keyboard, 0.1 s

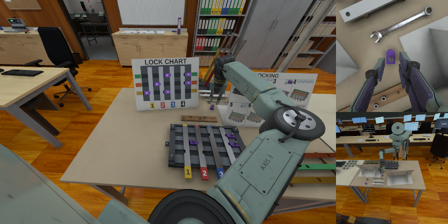R 301 437 579, 14 98 15, 88 -6 -46, 28. Base. Camera 514, 0 68 73, 100 0 0

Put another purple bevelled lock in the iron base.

-
